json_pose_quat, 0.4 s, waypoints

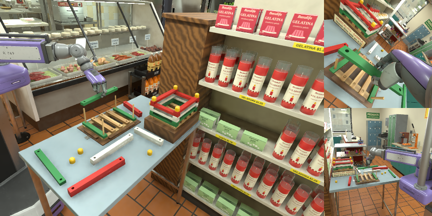R 587 250 182, 2 0 -100, 99 -13 2, 19, tips 15 30 122, 24 64 123, 6 65 123, -8 28 64, -17 31 56. Base. Camera 1197 -479 656, -29 81 -50, 92 39 9
{"arm": {"position": [0.587, 0.250, 0.182], "rotation": [0.007, 0.751, 0.660, 0.005], "gripper": 0.019, "thumb": [0.015, 0.030, 0.122], "index": [0.024, 0.064, 0.123], "middle": [0.006, 0.065, 0.123], "ring": [-0.008, 0.028, 0.064], "little": [-0.017, 0.031, 0.056]}, "base": [0.000, 0.000, 0.000]}

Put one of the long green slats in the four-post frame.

{"arm": {"position": [0.570, 0.269, 0.152], "rotation": [0.004, 0.785, 0.620, 0.004], "gripper": 0.005, "thumb": [0.017, 0.047, 0.116], "index": [0.023, 0.056, 0.121], "middle": [0.005, 0.056, 0.120], "ring": [-0.008, 0.028, 0.063], "little": [-0.017, 0.031, 0.057]}}
